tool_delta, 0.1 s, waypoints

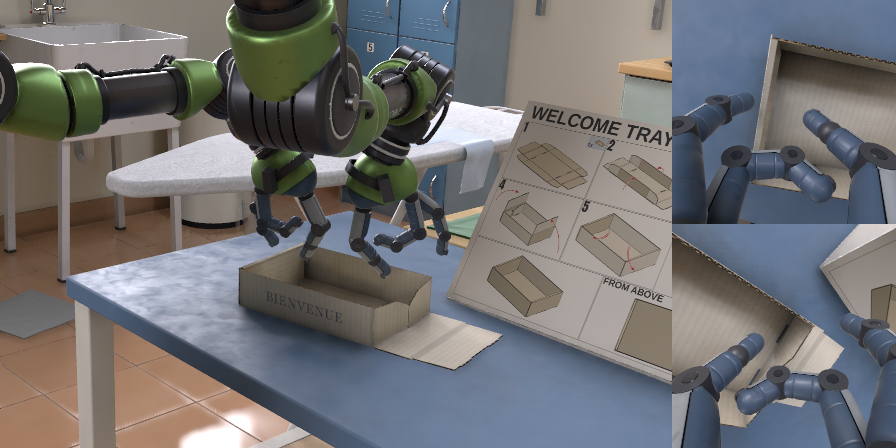R 106 428 1239, 30 95 10, 95 -31 9, 25, tips 0 -26 147, 12 54 147, -12 -22 98. L -43 434 1296, 8 97 23, 88 3 -47, 14, tips 0 25 146, 12 -33 146, -12 21 91. Base. Camera 504, 1 30 96, 100 -5 0

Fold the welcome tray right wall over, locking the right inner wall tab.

R441554489484507478499t500501500i500500500m500500500 L489535503495498483500t500499500i500500500m500500501
